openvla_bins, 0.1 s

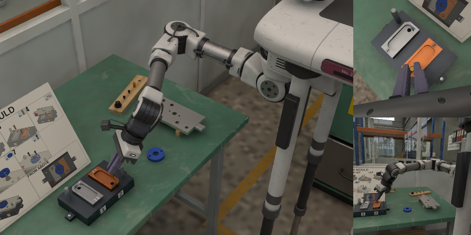R -192 151 1416, -49 75 44, -30 -62 72, 9. Base. Camera 1935, 0 -76 -64

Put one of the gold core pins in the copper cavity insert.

128 129 128 128 128 128 0 128 128 128
